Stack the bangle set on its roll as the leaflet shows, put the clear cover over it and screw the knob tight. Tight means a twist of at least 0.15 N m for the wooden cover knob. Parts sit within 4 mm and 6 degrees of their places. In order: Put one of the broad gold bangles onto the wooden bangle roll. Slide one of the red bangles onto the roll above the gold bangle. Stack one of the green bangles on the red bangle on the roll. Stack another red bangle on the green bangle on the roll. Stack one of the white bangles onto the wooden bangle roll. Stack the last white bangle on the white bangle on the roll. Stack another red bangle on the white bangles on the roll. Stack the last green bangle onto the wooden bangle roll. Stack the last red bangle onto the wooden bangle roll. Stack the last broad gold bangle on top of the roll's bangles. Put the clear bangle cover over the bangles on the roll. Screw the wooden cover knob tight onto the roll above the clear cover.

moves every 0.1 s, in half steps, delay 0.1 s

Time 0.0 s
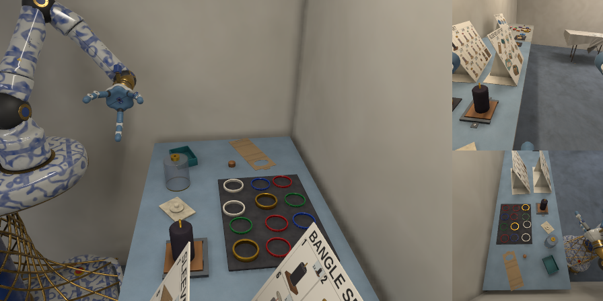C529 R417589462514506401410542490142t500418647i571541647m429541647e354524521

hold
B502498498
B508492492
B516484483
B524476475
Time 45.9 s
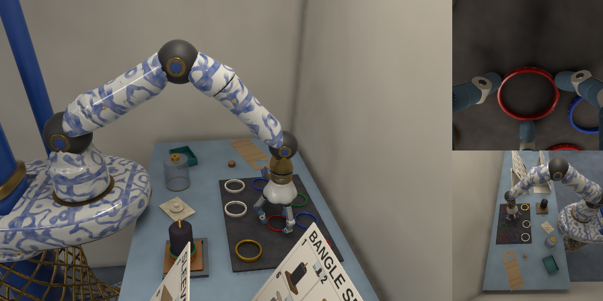C529 R533661431500600500599500489063t500461646i535520647m465520647e472545431

R499478498
R496452497501500493500
R491430496501500486500
R480422493500500475500
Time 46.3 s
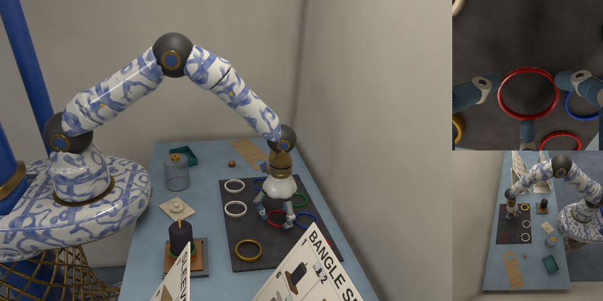C529 R533654431504600500599496489063t500461646i535520647m465520647e469542431

R471424489499502469500
R459430484499504464500
R450436480499506464500
R437444473499506469500
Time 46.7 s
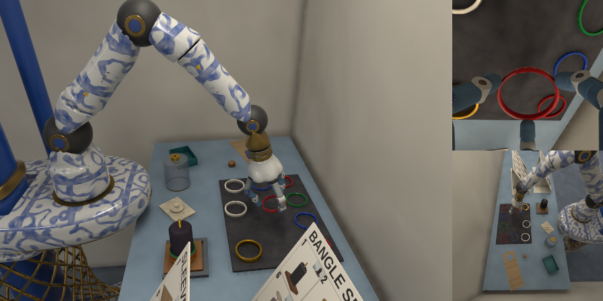C529 R525637427531595499594470487063t500461646i535520647m465520647e449520430

R424452466499506473500
R414460461498508485500
R406468458497508499500
R403474457499508510500
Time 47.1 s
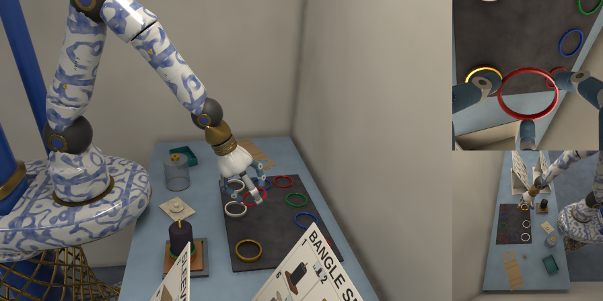C529 R511629420543590496589457483063t500461646i535520647m465520647e434512428

R407476456500510516500i495499499
R418480459501508527500
R427482463503506535500
R432484464505506538500
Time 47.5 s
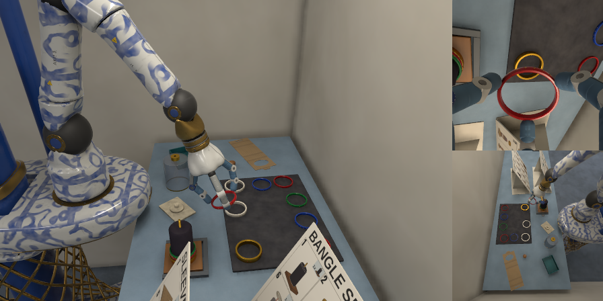C529 R492624412530595495592469478063t500461646i535520646m465520647e418506427

R431484465506506540500
R423492460506506536500
R418504459508506530500
R433532466504504520500
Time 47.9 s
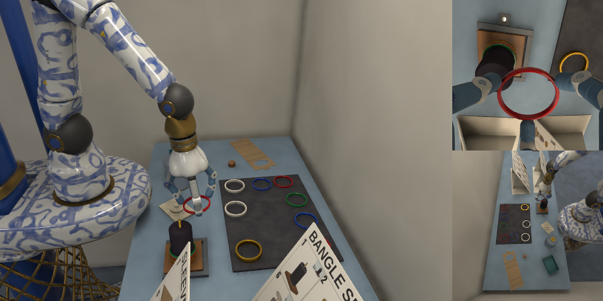C529 R476622404507600498596493473063t500461646i535520646m465520647e415506426

R460556481
R484554491500500504500
R494536497
R497516499
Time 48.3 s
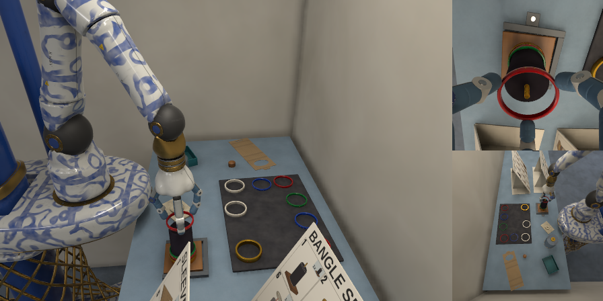C529 R468632400500600500596500472063t500461646i535520646m465520647e421507423

hold
R500500500
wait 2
R500502500
R498506501
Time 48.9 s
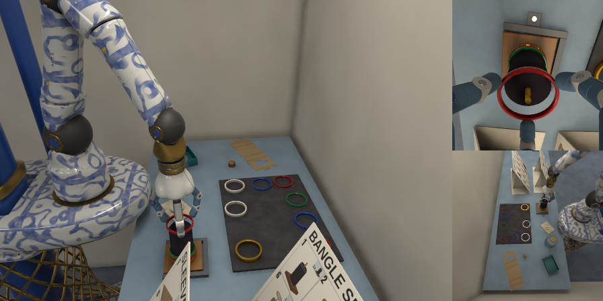C529 R468633400500600500596500472063t500461646i535520646m465520647e421507423

R498506501
R500506500i496498499m505499499
hold
hold
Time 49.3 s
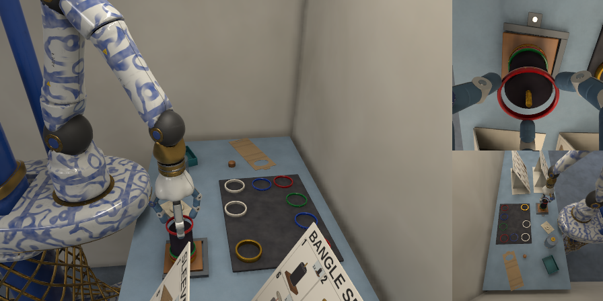C529 R468634401500600500596500472063t500461646i535520646m465520647e422508422

hold
R500504500
R501512502
R501514502
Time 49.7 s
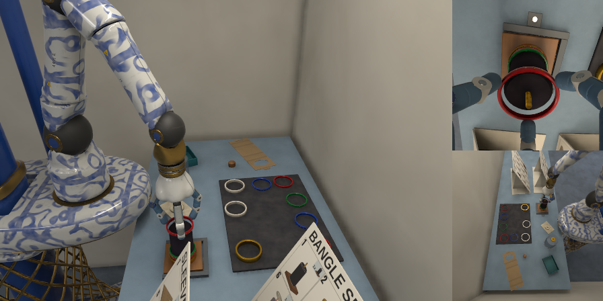C529 R468635400500600500596500472063t500461646i535520646m466521647e423508422

R500516500
R500528500
R500542500
R500552500
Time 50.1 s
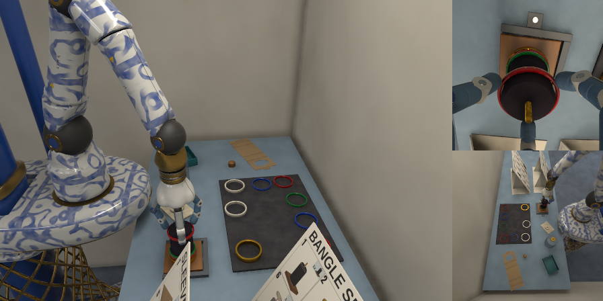C529 R468640401500600500596500472063t500461646i535520646m466521647e427509421

R500554500
R500546500
R498534501t500501500i496499500m504499500
R498518501i499500500m501500500
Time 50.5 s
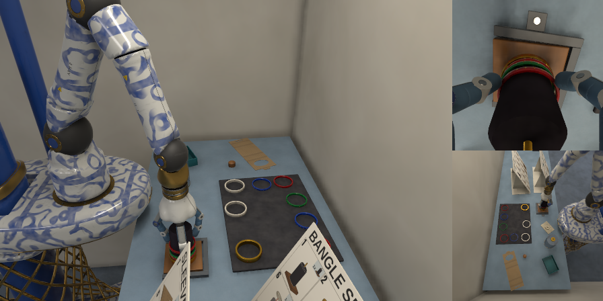C529 R468650401500600500596500472063t500461646i535520646m466521647e436514417

Rt500499500i501500500m499500500
R500500500i501501500m499501500
Rt500498500i502501500m498501500
Rt500497500i502501500m498501500
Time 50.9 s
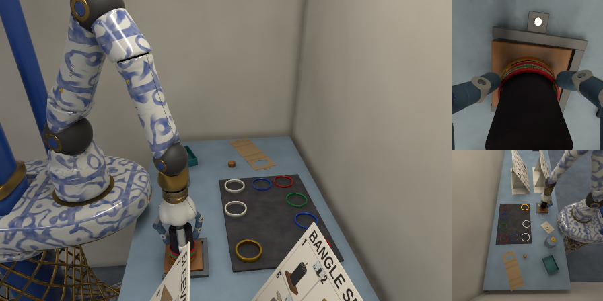C529 R468652401500600500596500472066t500460646i537521647m464521647e438515416

Rt500495500i503502500m497502500
hold
Rm498501500
hold
Rm499500500
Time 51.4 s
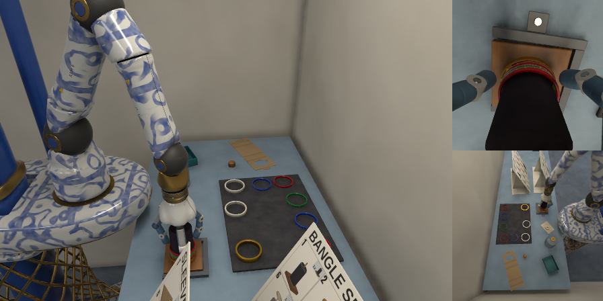C529 R468652401500600500596500472074t500455646i539522647m461523647e438515416

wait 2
R500488500
R500472500
R500448500
R500428500
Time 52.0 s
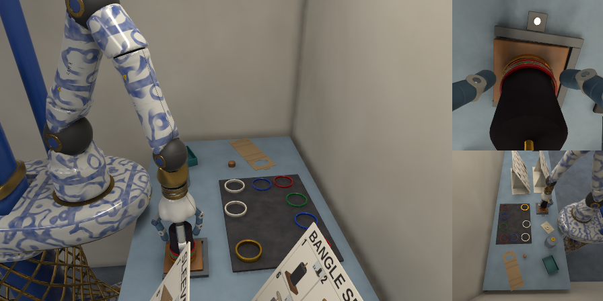C529 R468648401500600500596500472074t500455646i539522647m461523647e436514417

R502410504
R505402513t500499500m499500500
R518422540500502500500
R530448570501502497500t500498500i501501500
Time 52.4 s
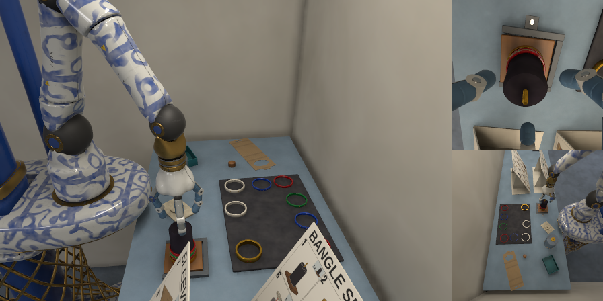C529 R469629403501600500596499472075t500455646i539523647m460523647e420507424

R541480591502502495500t500499500
R543504598500502491500t500499500m499501500
R541518599502502487500
R542520600505502484500t500499500i501501500m499501500
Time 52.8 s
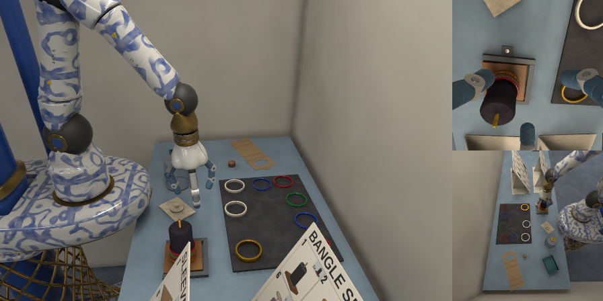C529 R477626421505600499595495470077t500453646i540523647m460523647e416506428

R541520599505502481500
R542522600509502479500t500499500m499501500
R539522600511502478500i501500500
R539522600513502479500m499500500
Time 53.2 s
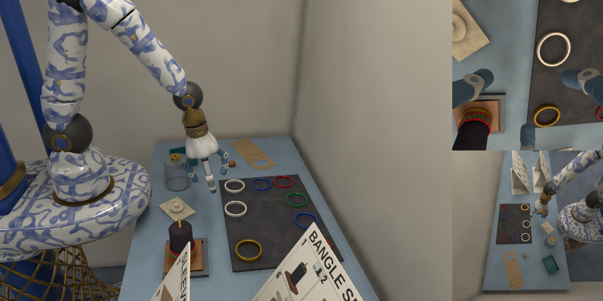C529 R487631445520598503593482467079t500452646i541524647m459524647e423507434

R541524599512502489500
R544528597507502501500
R543534595500502516500
R539540588495502528500
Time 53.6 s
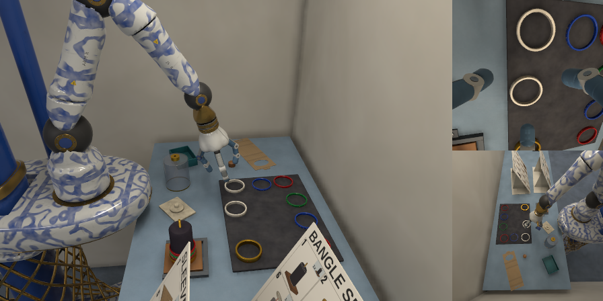C529 R494636462522597507592482465079t500452646i541524647m459524647e430511440

R534550575491500530500
R527558558492500527500
R518554536495500516500
R509544516498500505500
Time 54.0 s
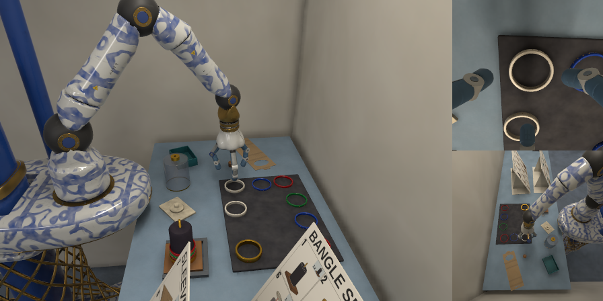C529 R500646477501600500594499465079t500452646i541524647m459524647e448523452

R501524502
R500508500
hold
hold
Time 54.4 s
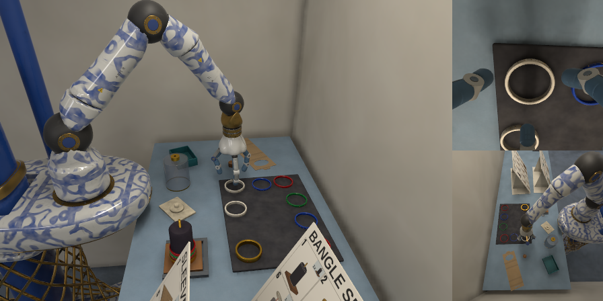C529 R501651478500600500594500465079t500452646i541524647m459524647e452527454

R504516495t500501500i499500500m501500500
R507534492
R507544492t500504500i494497500m506497500
R503542494t500501500i499500500m501499500
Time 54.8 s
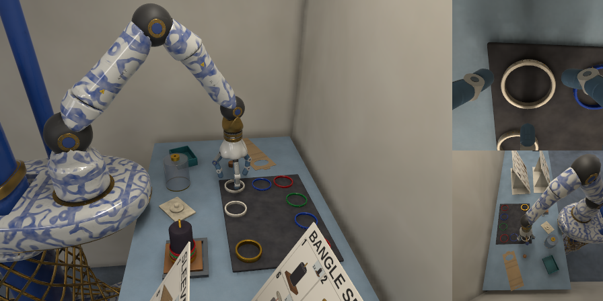C529 R502656477500600500594500465078t500453646i541524647m459524647e454529455

R501532497500500500500
R500520500i502501500m498501500
R500510500
hold
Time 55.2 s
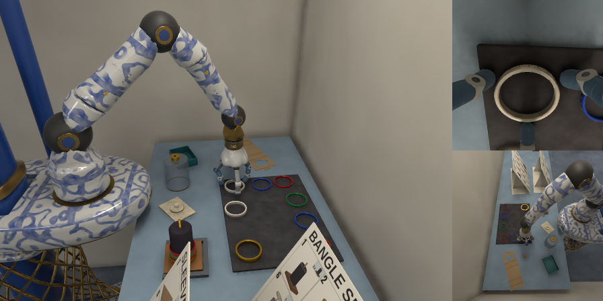C529 R502661476500600500594500465075t500454646i540523647m461522646e458533456

Rt500505500i496497500m504498500
hold
hold
Rt500505500i496498500m504498500
Ri496498500m504498500
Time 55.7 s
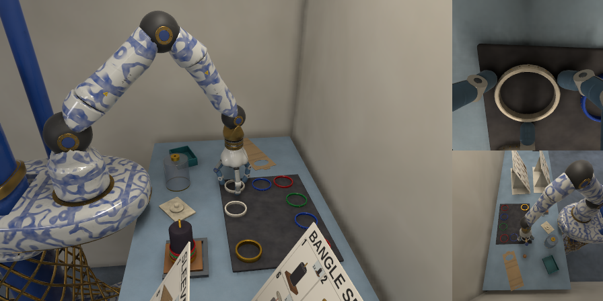C529 R502661476500600500594500465070t500457646i537521647m462522646e458534456

Rt500505500i496498500
Rt500505500i496497500m504498500
Rt500501500i500499500
Rt500503499i497498499m503498500
Rt500504499i495497499m505497500
hold
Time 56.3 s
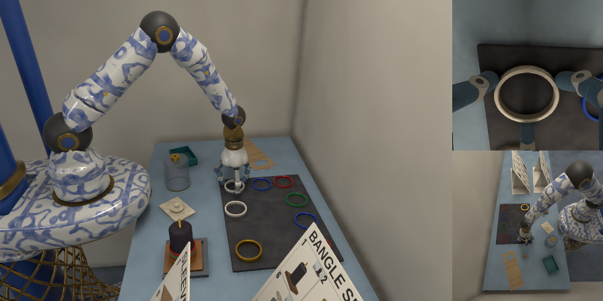C529 R502661476500600500594500465066t500458646i535520646m464521646e458534456

hold
R498494501
R497478499502500499500
R497448495505500493500
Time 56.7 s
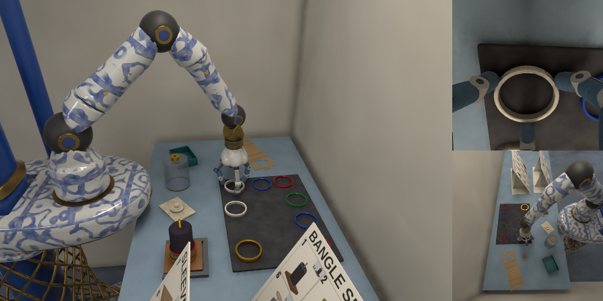C529 R502659476500600500594500465065t500458646i534520646m464520647e457532455

R492424486507500484500
R485418472509498475500
R478422455511498466500
R470430437510498465500
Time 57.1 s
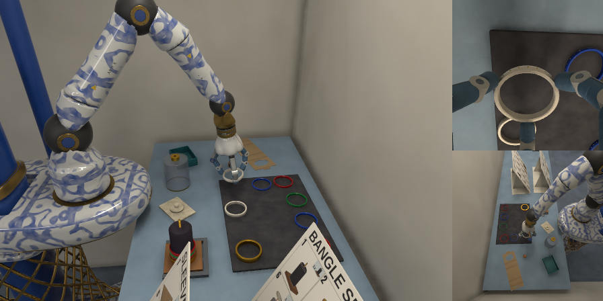C529 R500644471518598507593486465065t500458646i534520646m464520647e442518447

R462440423508498468500
R458454411499498487500
R457464402491500505500
R457472398487498518500
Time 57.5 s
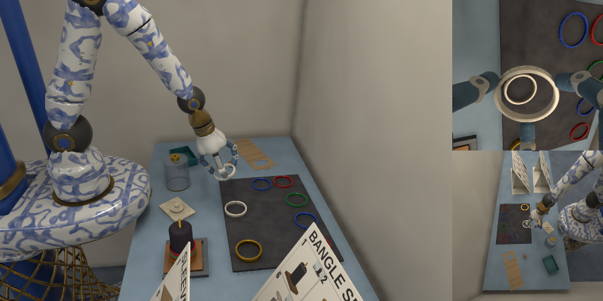C529 R493634455531595509590474466065t500458646i534520646m464520647e429510438

R456476396486498524500
R457476393487498526500
R457476393489498526500
R454478393493498524500
